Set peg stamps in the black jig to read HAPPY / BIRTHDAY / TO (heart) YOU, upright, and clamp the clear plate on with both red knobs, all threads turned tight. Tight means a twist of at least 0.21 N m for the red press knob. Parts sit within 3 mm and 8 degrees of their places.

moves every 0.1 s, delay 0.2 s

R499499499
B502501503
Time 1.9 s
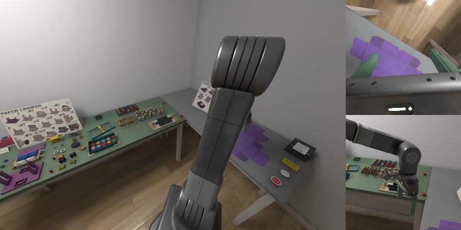C538 R586617371500600500406500533110e534515308

B508503510
B517506519
R500501502 B525510529
B533514538
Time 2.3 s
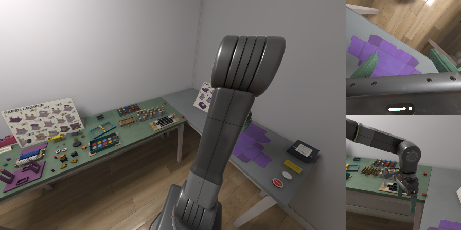C537 R586617371500600500406500533110e534515307

B539517547
B545519554
B550521561
B555524566
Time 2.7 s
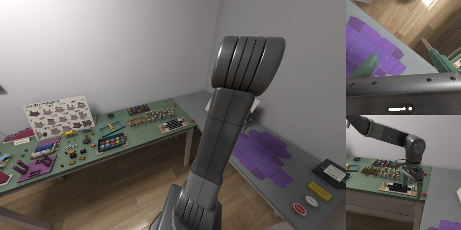C537 R586617371500600500406500533110e535515305

B559526571
B561527574
B562528576
B563529576
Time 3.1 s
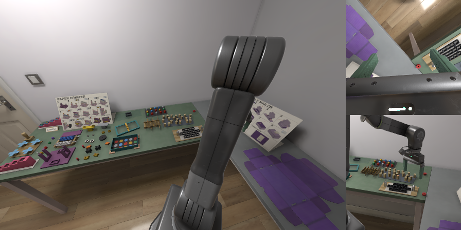C538 R586617371500600500406500533110e535515304

B562528576
B560527574
B558526570
B555524566
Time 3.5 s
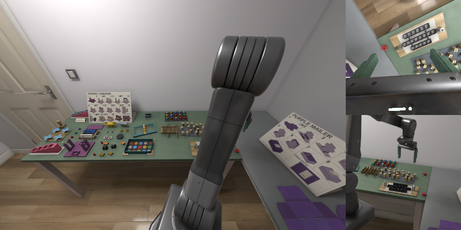C538 R586618371500600500406500533110e535515303

B550522561
B544519554
B538516546
B532513538
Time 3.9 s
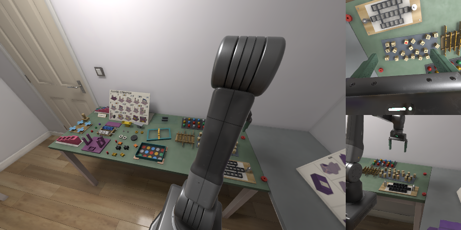C538 R586618371500600500406500533110e535515304

B525510529
B517506520
B508503510
hold
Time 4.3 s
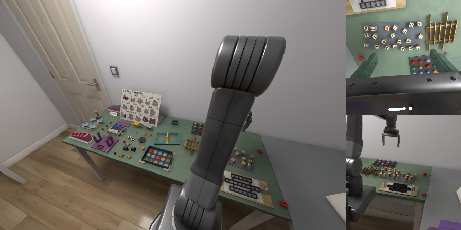C538 R586617371500600500406500533110e534515306

hold
hold
hold
hold
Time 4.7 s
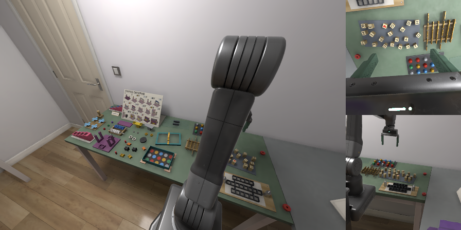C538 R586617371500600500406500533110e534515308

hold
R499501499500500500460
R496509499500500500460
R492519498500499500460
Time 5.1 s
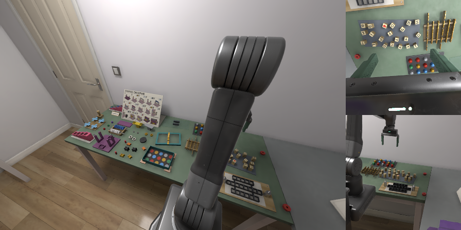C538 R586617371500600500406500533110e534515308

R487532497
R482542496500499500460
R480548496500498500460
R480549496501498500460
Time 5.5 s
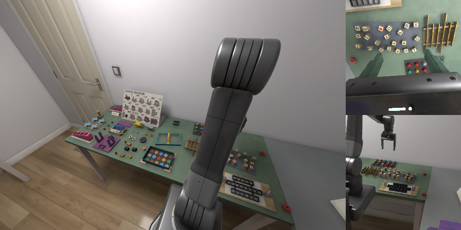C538 R582628370500600500405500532076e535516310

R480549496501498500460
R481549496500499500477
R482549496500499500500
R483546496500498500500
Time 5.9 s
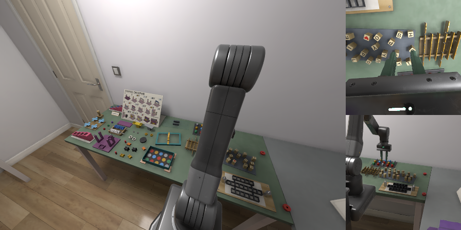C538 R573650369500600500404500530024e536520320

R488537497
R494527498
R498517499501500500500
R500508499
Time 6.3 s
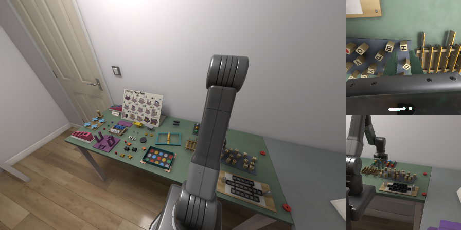C538 R567669367500600499404500528024e539527334

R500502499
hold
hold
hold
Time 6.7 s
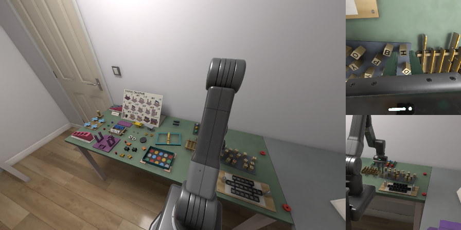C538 R567673367500600500404500528024e540530339

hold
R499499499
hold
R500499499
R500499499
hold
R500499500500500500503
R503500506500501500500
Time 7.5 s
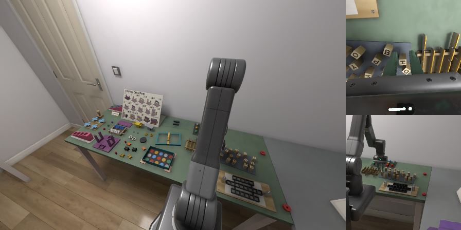C538 R567672367500600500404500528024e540530338

R506502512500503500500
R506504513500503500500
R506505512500503500500
R504504508
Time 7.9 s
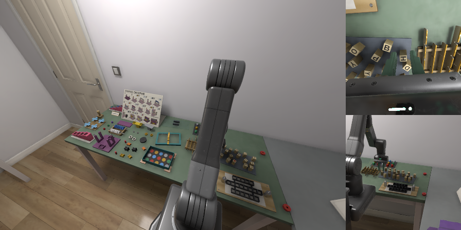C538 R569673371500600500405500531027e541531340

R502502504500501500500
R500501501
hold
hold
